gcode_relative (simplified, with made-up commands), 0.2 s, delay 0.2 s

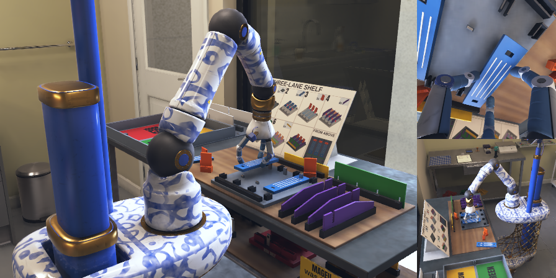R 487 174 64, -1 9 -100, -3 100 9, 69, tips 0 -22 144, 41 34 146, -41 34 146. Base. Camera -420 -849 553, 55 79 -29, 82 -58 -2

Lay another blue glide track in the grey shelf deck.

G91 G1 X0.1 Y0.0 Z-10.7 A0.0 B0.0 C0.0 S53.8
